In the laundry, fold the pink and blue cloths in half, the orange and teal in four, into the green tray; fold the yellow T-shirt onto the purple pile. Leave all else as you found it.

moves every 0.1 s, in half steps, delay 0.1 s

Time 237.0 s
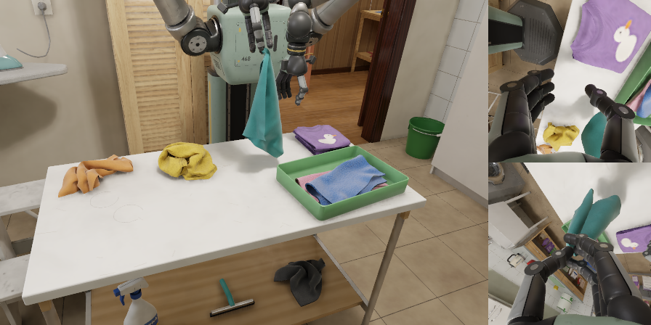C531 R510547486521587454515543589000t500497642i523500644m500514649r477500643e424493532 L542603539500600500556500417049t500534645i523467647m500468646r477468647e604503574

hold
hold
hold
hold
hold
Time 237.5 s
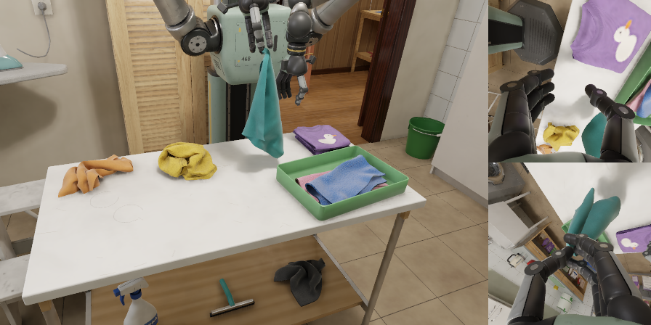C531 R510547486521587454515543589000t500497642i523500644m500514649r477500643e424493532 L542603539500600500556500417049t500534645i523467647m500468646r477468647e604503574

hold
hold
hold
hold
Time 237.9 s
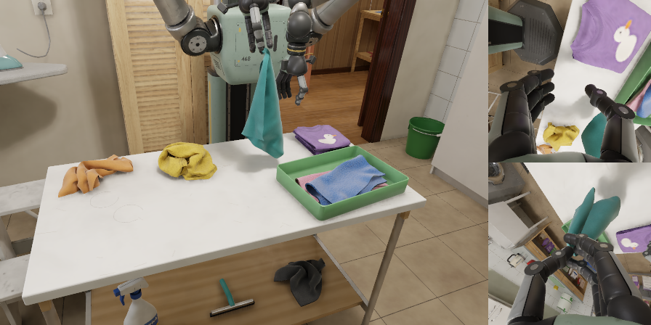C531 R510547486521587454515543589000t500497642i523500644m500514649r477500643e424493532 L542603539500600500556500417049t500534645i523467647m500468646r477468647e604503574

hold
hold
hold
hold
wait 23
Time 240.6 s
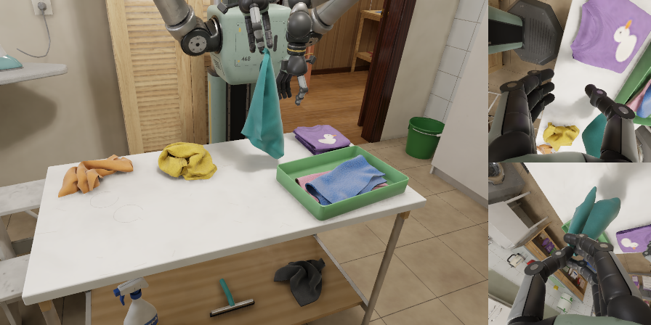C531 R510547486521587454515543589000t500497642i523500644m500514649r477500643e424493532 L542603539500600500556500417049t500534645i523467647m500468646r477468647e604503574

hold
hold
hold
hold
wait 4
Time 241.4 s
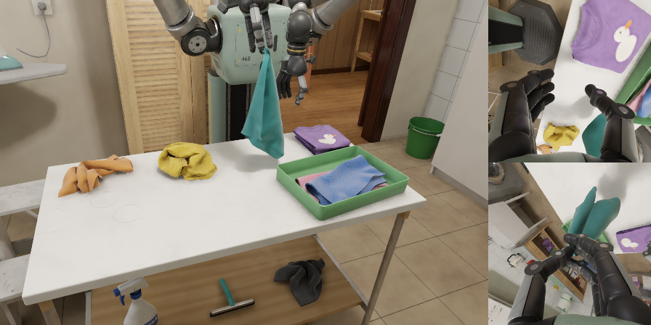C531 R510547486521587454515543589000t500497642i523500644m500514649r477500643e424493532 L542603539500600500556500417049t500534645i523467647m500468646r477468647e604503574

hold
hold
hold
hold
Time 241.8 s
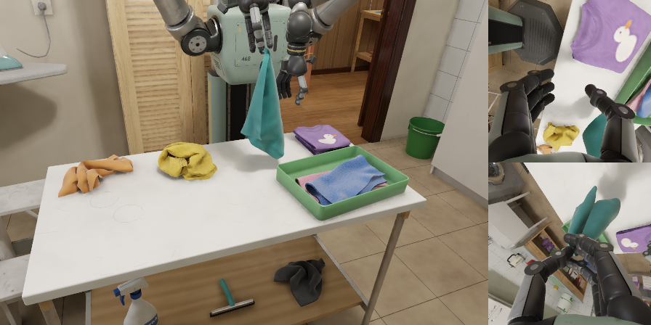C531 R510547486521587454515543589000t500497642i523500644m500514649r477500643e424493532 L542603539500600500556500417049t500534645i523467647m500468646r477468647e604503574

hold
hold
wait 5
R501498503500502500500 L501498503499500502500
R503496499500506496500 L499496497496496503500
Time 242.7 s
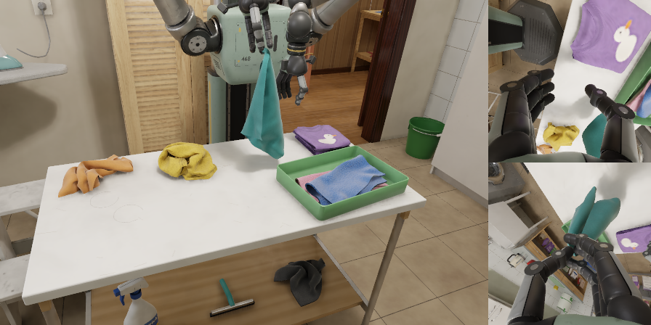C531 R510547486521587454515543589000t500497642i523500644m500514649r477500643e424493532 L542603539500600500556500417049t500534645i523467647m500468646r477468647e604503574

R506492494501512494500 L500492491491490504500
R508488489501518489500 L499488486486484506500t500499500i500501500
R511488488501522485500 L496486482482482508500
R511486488502526483500 L494486481479480509500
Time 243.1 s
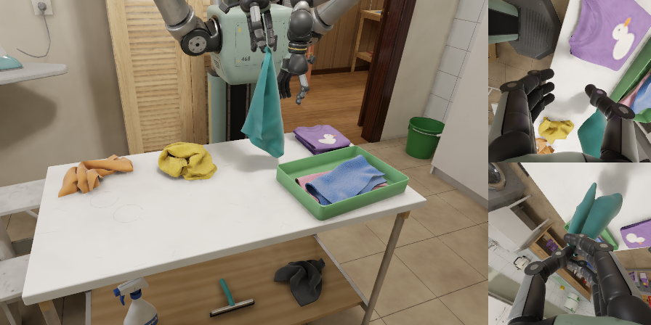C531 R511546484521586453525541587000t500497642i523500644m500514649r477500643e425492532 L542601536497600494562497421049t500534645i523468647m500468646r477468647e606504575

R509486487502526483500 L493488478479478509500t500499500i500501500m500501500r500501500
R509488487502526483500 L493488480479478509500
R509488487502526483500 L493488480479478509500
R508488489501526482500 L491490479480478507500e497494505
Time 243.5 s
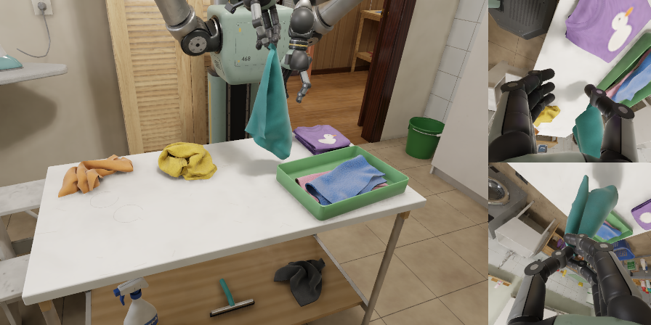C531 R514543480522584451547535581000t500497642i523500644m500514649r477500643e427493530 L540599531493597478574490434047t500533645i523468647m500469646r477469647e610504578

R507488490501526482500 L491490479480478507500e492492502
R506490494502526483500 L490492481479480509500t500499500i500501500m500501500r500501500
R506492494504526484500e507496499 L488494480478480511500
R508494493504524484500 L488494480478482511500
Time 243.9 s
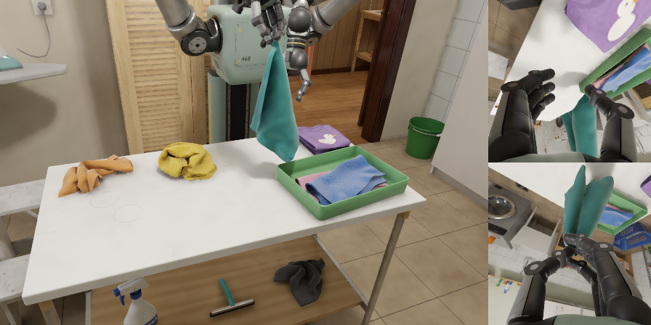C531 R515541478523582448567526570000t500497642i523500644m500514649r477500643e428493529 L538597526491592462585486449047t500533645i523469647m500469646r477469647e609503578

R507494495505524482500 L488494480479486514500
R505494496505524482500 L488494480479486514500
R506492494505524482500 L487496482479486514500
R505492496505524482500e506494506 L484496483477486513500
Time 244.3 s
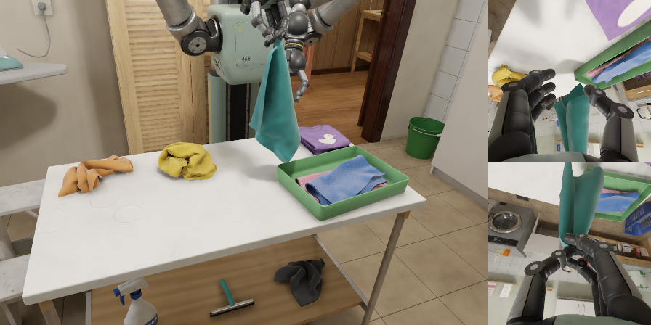C531 R517540476524581447581513557000t500498642i523500644m500514649r477500643e429493529 L535595520488583446592488462046t500533645i523469647m500469646r477469647e608504577

R505494496505526482500e505488516 L484496480477486513500
R504494497503526481500 L484496480479486514500
R505494498503524481500 L484498480479486514500
R504496497505524482500 L482500479477484513500
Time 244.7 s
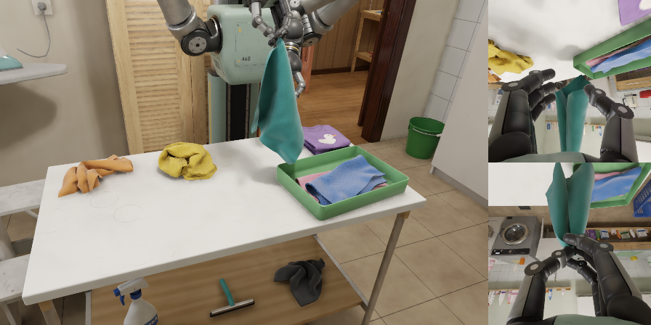C531 R518539474524580446591501542000t500498642i523500644m500514649r477500643e430492530 L532595516487574434596492472046t500533645i523469647m500469646r477469647e604504573

R503498499506524485500 L481500481480486512500
R502498501505520487500 L483498486484490509500
R504498502501514489500 L489498492487492507500
L495498497493496505500e472496494
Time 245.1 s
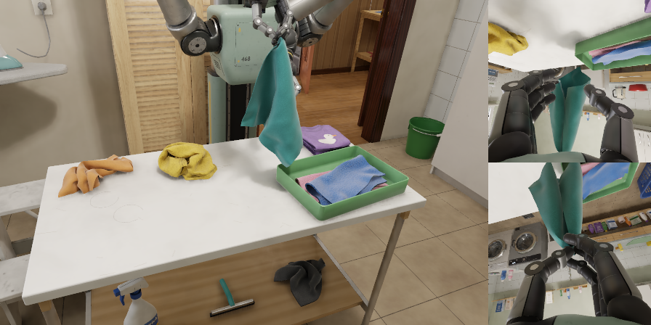C531 R519538473525579444596488525000t500498642i523500644m500514649r477500643e431492529 L528594511488562422599498483046t500533645i523469647m500469646r477470647e593504566

L497498501496498503500
R500498504500500500500
hold
hold
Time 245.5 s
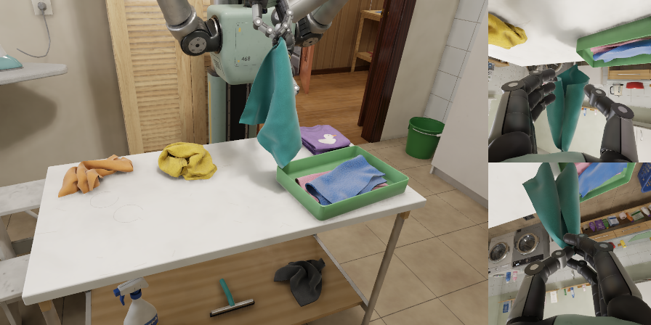C531 R519538473525579443597484521000t500498642i523500644m500514649r477500643e431492529 L527594509488557419599500486046t500533645i523469647m500469646r477470647e589502566

hold
hold
hold
hold
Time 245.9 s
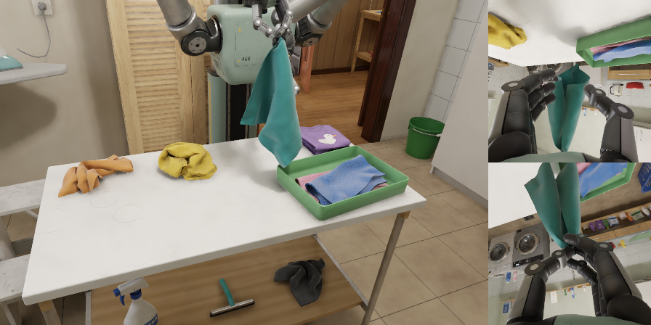C531 R519539473525579443597484521000t500498642i523500644m500514649r477500643e431492529 L527594509489558419599500486046t500533645i523469647m500469646r477470647e589502566

hold
hold
hold
hold
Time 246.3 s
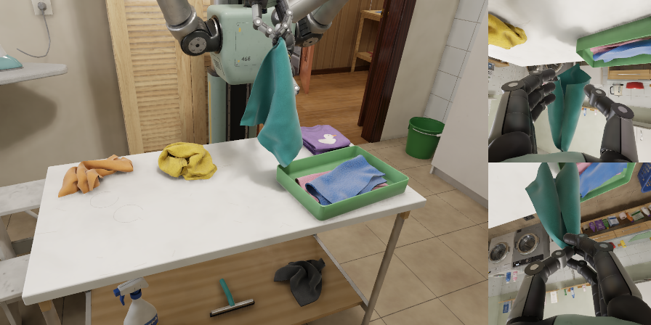C531 R519538473525579443597484521000t500498642i523500644m500514649r477500643e431492529 L527594509488558419599500486046t500533645i523469647m500469646r477470647e589502566

hold
hold
hold
hold
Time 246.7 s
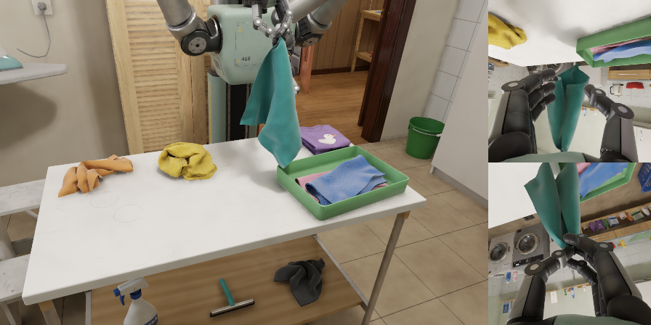C531 R519538473525579443597484521000t500498642i523500644m500514649r477500643e431492529 L527594509489558419599500486046t500533645i523469647m500469646r477470647e589502566

hold
hold
hold
hold
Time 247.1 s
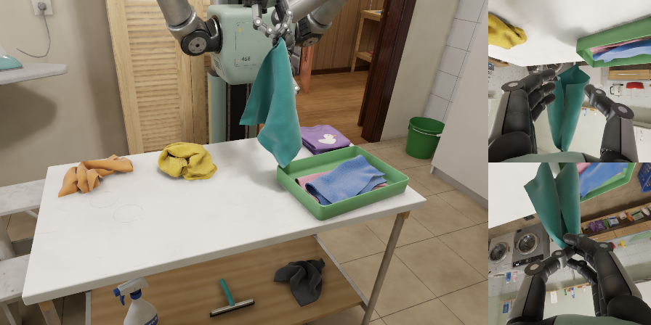C531 R519538473525579443597484521000t500498642i523500644m500514649r477500643e431492529 L527594509489558419599500486046t500533645i523469647m500469646r477470647e589502566

hold
hold
hold
hold
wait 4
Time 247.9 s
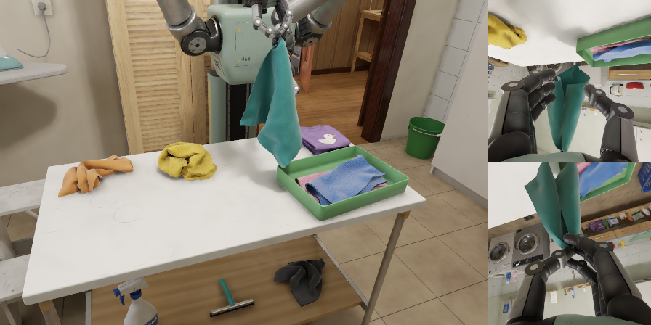C531 R519538473525579443597484521000t500498642i523500644m500514649r477500643e431492529 L527594509489558419599500486046t500533645i523469647m500469646r477470647e589502566

hold
hold
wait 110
R501498503497492505500 L504498502500504500500
R501498503496484512500e503494506 L506498501500506500500
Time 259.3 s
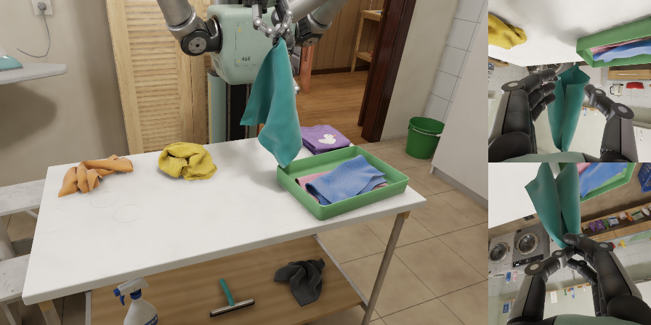C531 R519538473525579443597484521000t500498642i523500644m500514649r477500643e431492529 L527594509489558419599500486046t500533645i523469647m500469646r477470647e589502566

R503498504492474519500 L511498501500508500500
R503498504489466524500 L512498502503512499500
R501498503487458529500 L515498501503514499500
R501498503484452534500 L516498500500514500500
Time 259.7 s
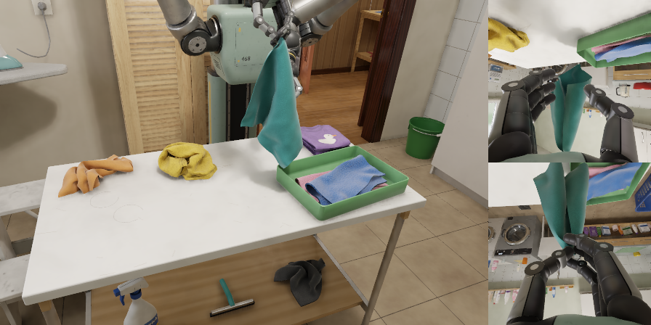C531 R519538473525579444590502543000t500498642i523500644m500514649r477500643e430491530 L529594509483559421598500478045t500533645i523469647m500469646r477470647e599506567

R501498503485448537500 L514496499500514500500
R500498504485448537500e505492512 L514496499502514501500
R500498504483448536500 L514496499502514501500
R499498502482448538500t500507497 L516496500500514500500
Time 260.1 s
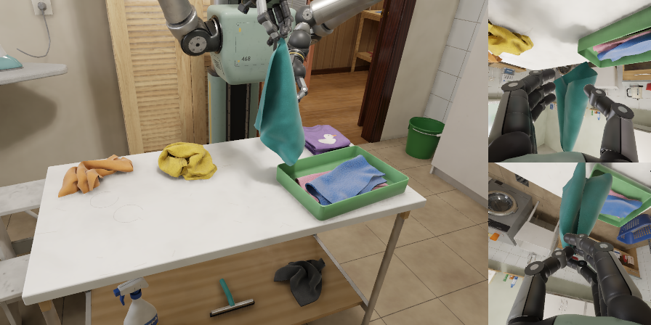C531 R519539473525579444563531571000t500498642i523500644m500514649r477500643e431490532 L532594508474559424595500468045t500533645i523469647m500470646r477470647e614513572

R499496502484448539500 L516498500500514500500
R499498502485448537500 L517498498502514501500
R499500502483448536500e499504493 L515498497502512501500
R498498504483448536500 L515496497500512500500
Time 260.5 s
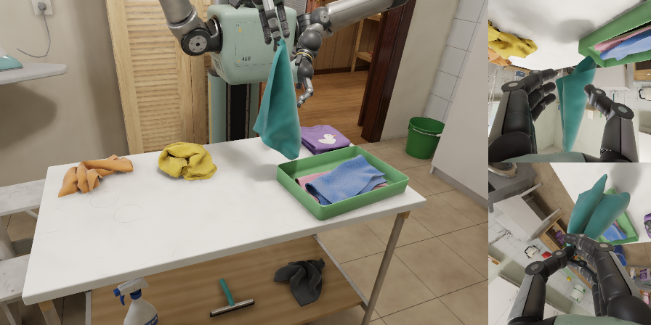C531 R519538473525579444519553583000t500498642i523500644m500514649r477500643e431489534 L535593508467560427591501459045t500533645i523469647m500470646r477470647e626521579

R499498502485448537500 L516496495500514500500
R501498503485448537500 L517498498502514501500
R501498503485448537500 L519498499502514501500
R498498504483448536500e501506489 L518496496499512502500t500499500
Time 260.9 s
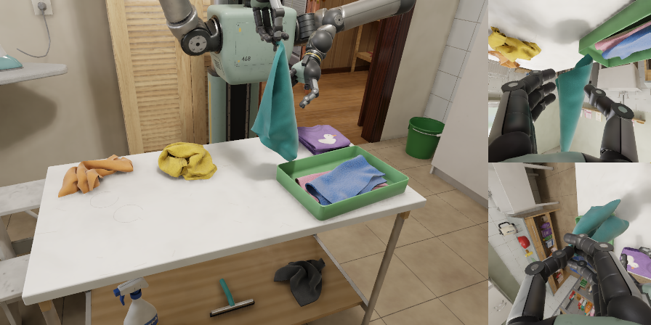C531 R519538473525579444471561573000t500498642i523500644m500514649r477500643e431489534 L538593507459561432587501450045t500533645i523469647m500470646r477470647e633528586

R498498504483448536500 L518498496497512501500
R497500501485448537500 L518498496497514501500i500501500m500501500r500501500
R499498502485448537500 L518496496496512503500t500499500
R499498502483450536500 L520498497496512503500t500499500
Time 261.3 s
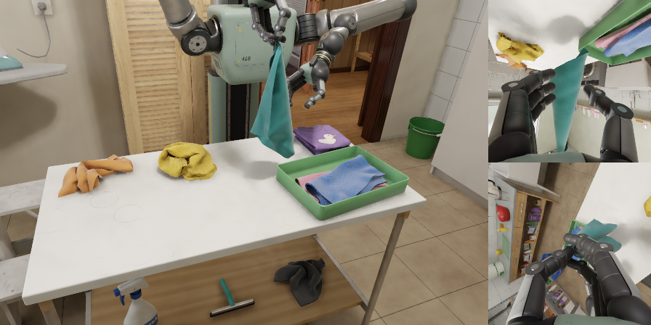C531 R519538473525579444429554545000t500498642i523500644m500514649r477500643e431489534 L542593505452559435581501441045t500532645i523470647m500470646r477470647e639533592

R498498504483448536500e502502496 L521498495496514503500i500501500m500501500r500501500
R500498504486448535500e502508488 L519496494496512503500t500499500i500501500m500501500r500501500
R499498502485448537500 L519498494496512503500
R497498501483448536500 L522496493496512503500t500499500i500501500m500501500r500501500
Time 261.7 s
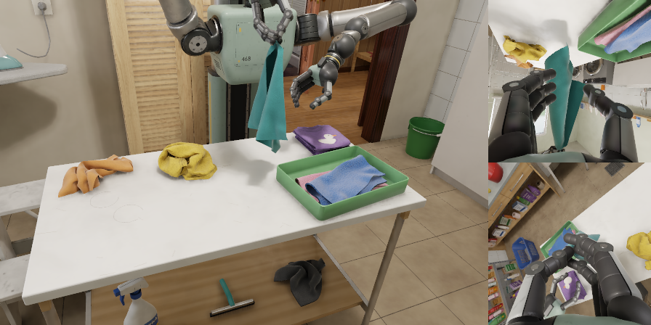C531 R519538473525579444406534506000t500498642i523500644m500514649r477500643e431489533 L547592504445556438575501434043t500531645i523471647m500471646r477471647e642538597

R499498502485454533500 L523496494496512503500t500499500i500501500
R498498504489462526500 L519496494495512502500
R499498502491472520500 L516498495497510501500
R497498501494480515500 L511498497497508501500
